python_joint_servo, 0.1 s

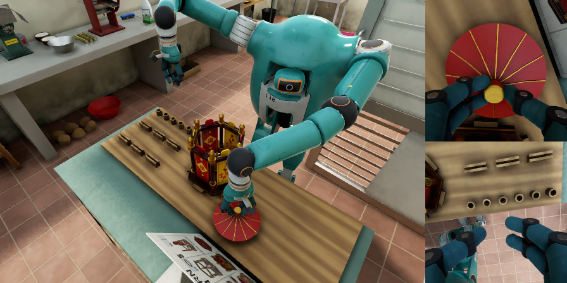R joints 122 112 -100 124 -71 91 -40, 320 -397 290, 1 0 -100, -26 -96 0, 22, tips 0 -20 145, 12 18 146, -12 19 146. L joints 96 18 -82 38 -86 81 -1, 604 44 97, 0 1 -100, 77 -64 -1, 14, tips 0 16 145, 12 -15 146, -12 -16 147. Torso joints 475. Base. Camera 960 189 776, -60 -39 -70, -52 85 -2
right.servo_j([2.130, 1.948, -1.748, 2.161, -1.233, 1.589, -0.701])
right.gripper.move(0.022)
right.move_thumb(0.000, -0.020, 0.145)
right.move_index(0.012, 0.018, 0.146)
right.move_middle(-0.012, 0.019, 0.146)
left.servo_j([1.670, 0.320, -1.433, 0.671, -1.500, 1.415, -0.009])
left.gripper.move(0.014)
left.move_thumb(0.000, 0.016, 0.145)
left.move_index(0.012, -0.015, 0.146)
left.move_middle(-0.012, -0.016, 0.147)
torso.move(0.475)
base.move(0.000, 0.000, 0.000)

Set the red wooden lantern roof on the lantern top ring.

right.servo_j([2.117, 2.001, -1.742, 2.161, -1.245, 1.611, -0.751])
right.move_index(0.012, 0.019, 0.146)
right.move_middle(-0.012, 0.018, 0.146)
left.servo_j([1.736, 0.371, -1.412, 0.763, -1.474, 1.484, 0.049])
left.gripper.move(0.000)
left.move_thumb(0.000, 0.005, 0.141)
left.move_index(0.012, -0.008, 0.143)
left.move_middle(-0.012, -0.006, 0.143)
